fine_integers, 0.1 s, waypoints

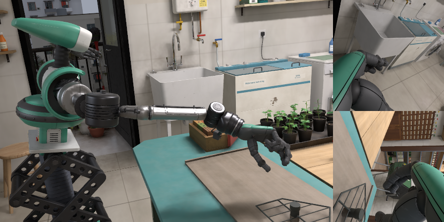R 527 -755 915, -1 -73 -68, 98 -14 14, 42, tips 15 18 124, 23 75 125, 6 76 126, -10 40 66, -21 39 60. L 322 485 1175, 76 -47 -45, -50 -87 7, 96, tips 15 12 123, 21 -106 124, 4 -106 125, -13 -107 122, -28 -104 102. Base. Camera -53 -1352 1324, 38 88 -28, 90 -42 -8
52660,-75524,91468,18814,15374,-6770,4226,1521,1821,12412,2336,7533,12544,619,7561,12558,-1007,4008,6627,-2087,3918,5967,32249,48506,117514,23561,-5735,14252,9600,1503,1197,12309,2111,-10564,12424,398,-10618,12530,-1256,-10691,12154,-2815,-10436,10223,0,0,0

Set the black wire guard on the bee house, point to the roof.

51186,-82238,89799,18664,15213,-6818,4232,1488,1795,12453,2338,7522,12544,616,7568,12510,-917,4009,6608,-2056,3920,5972,32236,48602,117471,23584,-5706,14220,9600,1501,1195,12310,2112,-10562,12425,398,-10616,12531,-1257,-10692,12153,-2816,-10435,10223,23,38,1
